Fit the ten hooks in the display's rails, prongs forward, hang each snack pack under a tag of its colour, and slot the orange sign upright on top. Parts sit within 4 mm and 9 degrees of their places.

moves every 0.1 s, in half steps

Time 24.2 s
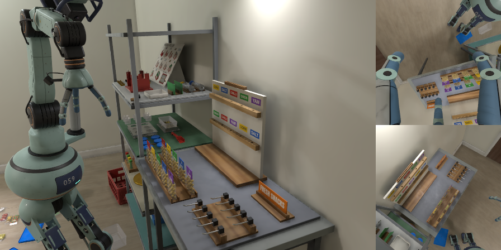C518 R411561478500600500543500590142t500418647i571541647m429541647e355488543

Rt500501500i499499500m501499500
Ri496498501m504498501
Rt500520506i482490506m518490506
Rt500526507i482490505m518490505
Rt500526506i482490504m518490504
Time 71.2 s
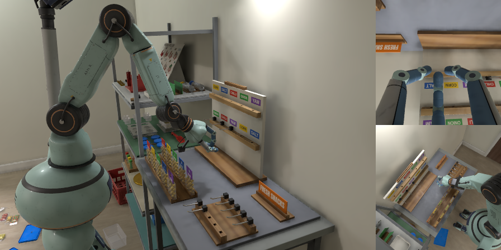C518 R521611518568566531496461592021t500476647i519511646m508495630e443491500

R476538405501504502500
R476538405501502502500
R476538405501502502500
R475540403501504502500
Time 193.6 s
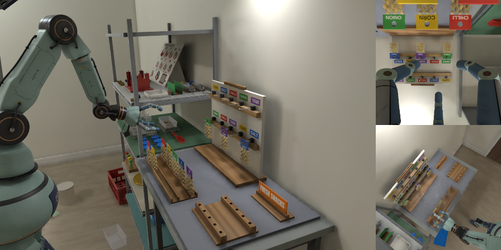C518 R457601567586538534485454587089t500451647i542525646m449530647e386496521

R481584462
R477570463
R472548466
R472530470
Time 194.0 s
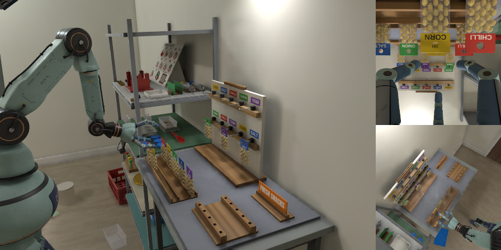C518 R452616559586538534485454588089t500451647i542525646m449530647e394507528

R483512482
R494504495
hold
hold
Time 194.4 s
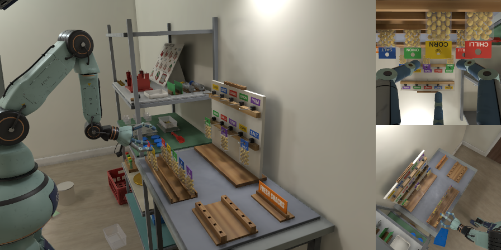C518 R450617557586538534485454588089t500451647i542525646m449530647e395508529

R504516502500502500500
R508534502
R511546505
R511548505502500499500
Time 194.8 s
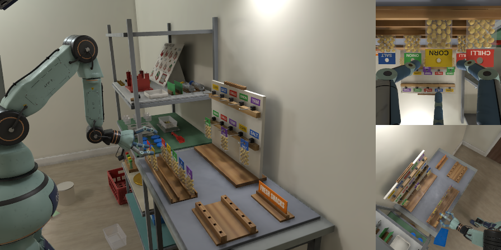C518 R452624557586538534486454588089t500451647i542525646m449530647e398514532

R508548502
R506542501
R505534504
R504526502
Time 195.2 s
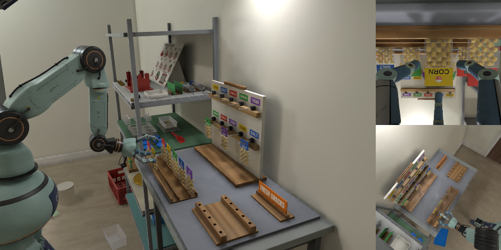C518 R453633558587537534486453587089t500451647i542525646m449530647e403523536

R503514501
hold
hold
Rt500510500i492495500
Rt500511500i490494500
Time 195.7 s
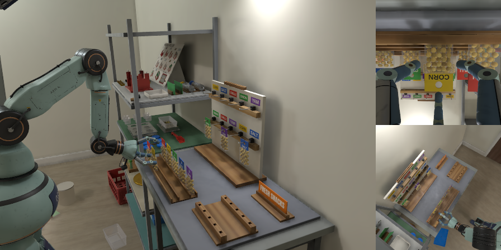C518 R454634558586537534486453587087t500453647i541524647m449530647e404525536

hold
Rt500504500
Rt500502500
Rt500504500i497498500
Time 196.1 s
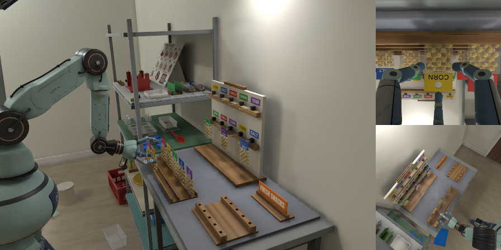C518 R454634558586537534486453587076t500461647i534520647m449530647e404525536

Rt500505499i496497500
Rt500505499i495496500
Ri494494499
Ri494493498
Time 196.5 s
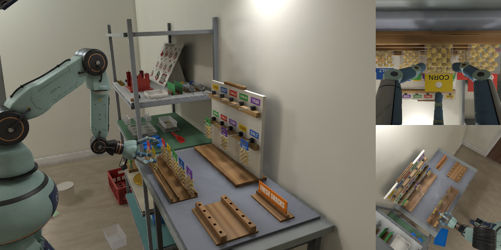C518 R454634558586537534486453587074t500463647i533520647m449530647e404525536

Ri494492498
hold
R500496500
R500478500
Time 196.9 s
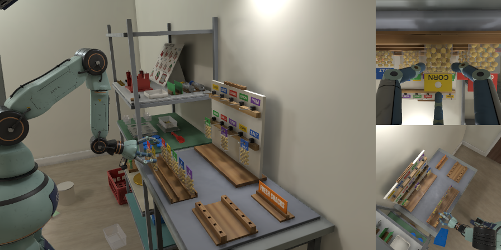C518 R454634558586537534486453587074t500462647i532519647m449530647e403525536

R500456500
R500434500
R500422500
R504420499
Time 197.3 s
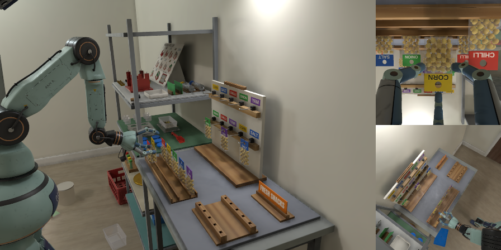C518 R454621558586537534486453587074t500462647i532519647m449530647e398512530

R513426498
R529432492
R546442485
R568448480
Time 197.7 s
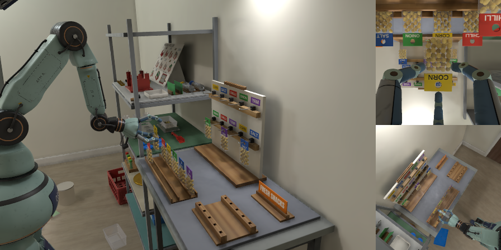C518 R459607556586537534486453587074t500462647i532519647m449530647e392500519

R585454475
R593466473
R597476472
R600488472
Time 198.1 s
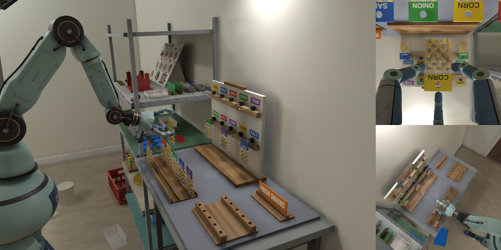C518 R479599551586537534486454587074t500462647i532519647m449530647e396497510

R600500472
R600512472
R598520474500498500500
R596528477
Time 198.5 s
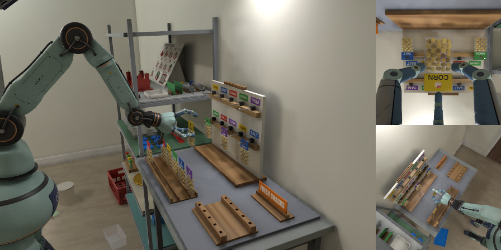C518 R501601545586537534485454587074t500462647i532519647m449530647e406504505

R594534481
R594538484
R591540488
R583536497
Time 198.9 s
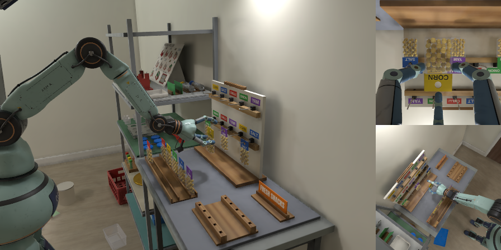C518 R521608541586537535485454587074t500462647i532519647m449530647e418516503

R569530506
R557518512
R542508515
R522502511
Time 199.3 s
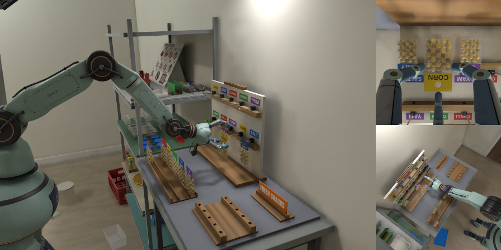C518 R535612543586537534485454587074t500462647i532519647m449530647e424526503

R506500505
hold
hold
R506502505
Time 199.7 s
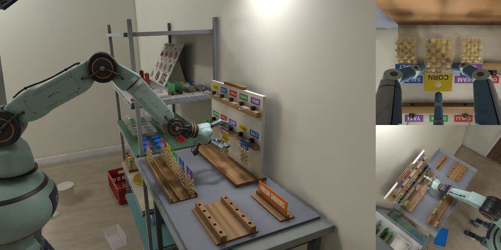C518 R535612543586537534485454587074t500462647i532519647m449530647e424527504

R514504510498500501500
R518508509
R517508508
R517508508
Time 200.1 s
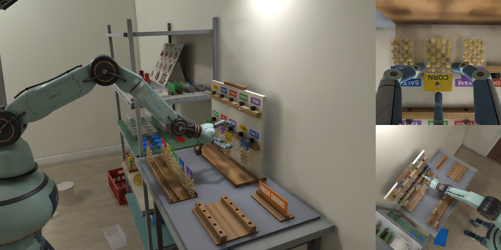C518 R539614545586538534485454588074t500462647i532519647m449530647e425530504

R517508508
R517506508
R519504506
R517506508
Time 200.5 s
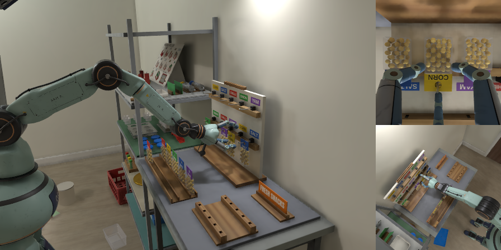C518 R543615547586538534485454588074t500462647i532519647m449530647e427535505

R513506505
R508506504
R503502501
hold
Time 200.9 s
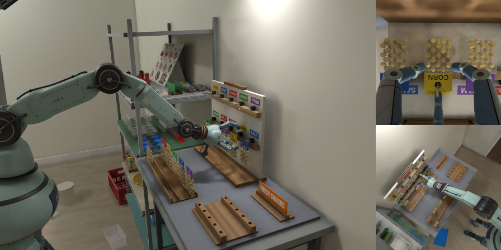C518 R545616548586538534485454588074t500462647i532519647m449530647e428537506

hold
hold
Rt500488500i510506500
Rt500479499i514508500
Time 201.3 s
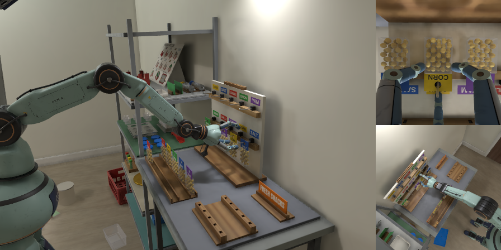C518 R545616548586538534485454588076t500460647i533519647m449530647e428537506

Rt500478499i515509500
Rt500492499i508505499
Rt500505500i500500499
Rt500509501i496498500
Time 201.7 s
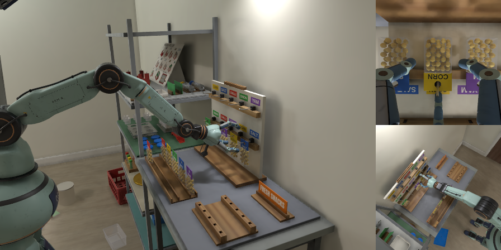C518 R545616548586538534485454588097t500444646i546527647m449530647e428537506

Rt500507500
Rt500504500
Ri499499500
hold
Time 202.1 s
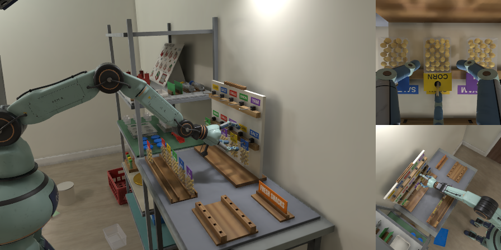C518 R545616548586538534485454588089t500451646i542525647m449530647e428537506

hold
hold
hold
hold
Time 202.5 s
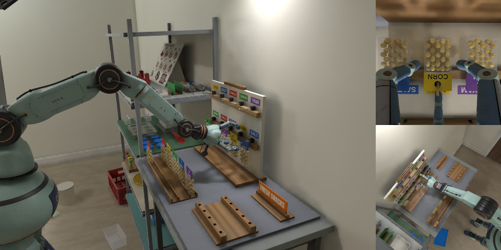C518 R545616548586538534485454588089t500451646i542524647m449530647e428537506

hold
hold
hold
hold
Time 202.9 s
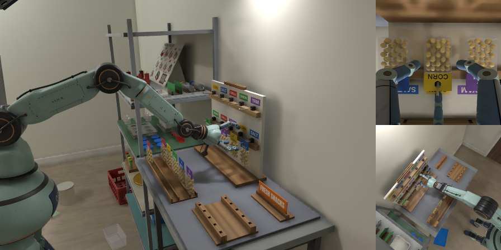C518 R545616548586538534485454588089t500451646i542524647m449530647e428537506

hold
hold
hold
R481500494
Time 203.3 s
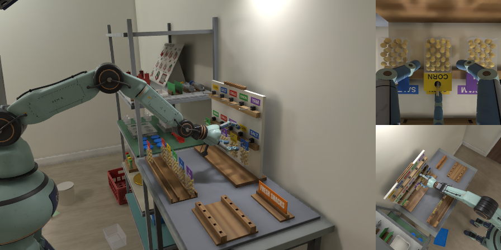C518 R545616548586538534485454588089t500451646i542524647m449530647e428537506

R461498486
R441494478
R429490474
R417476475
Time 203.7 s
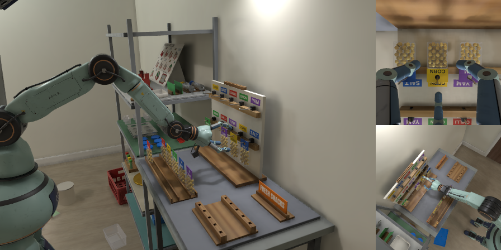C518 R533615543586538534485454588089t500451646i542524647m449530647e424527504

R408462479
R403452486
R404448491
R407446499500500500500
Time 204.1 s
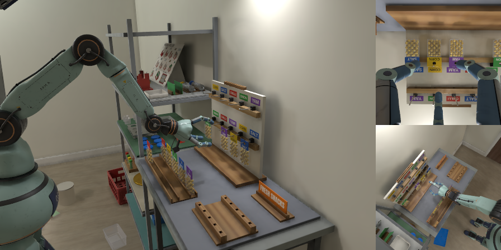C518 R512605540586538534485454588089t500451646i542524647m449530647e413510502

R407444503500502500500
R406446509
R404448515
R404456523
